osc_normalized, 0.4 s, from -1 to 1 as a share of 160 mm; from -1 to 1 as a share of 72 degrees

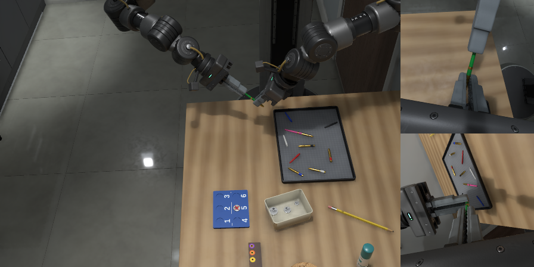R 535 -86 147, 14 81 -57, -7 -57 -82, 3. L 545 -33 120, -10 -56 -82, -98 18 0, 6. Camera 1509 87 1106, -62 -21 -75, -20 97 -10

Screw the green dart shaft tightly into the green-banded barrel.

[-0.004, 0.001, 0.003, 0.008, 0.028, -0.021, 0.66, 0.000, 0.000, 0.000, 0.000, 0.000, 0.000, 1.00]
